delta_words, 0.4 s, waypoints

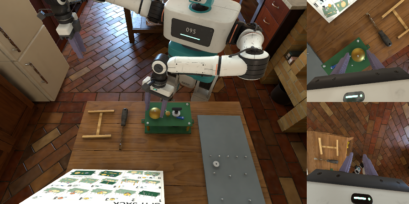R -373 533 664, 0 100 0, 2 0 100, 40. L -16 686 411, -12 97 -21, -87 0 49, 69. Base. Camera 812, -3 83 56, 100 3 0

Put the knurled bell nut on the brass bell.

R right 0 L right 31 up 61 near 25 tipaway 1 cw 1 tipright 1 close 34
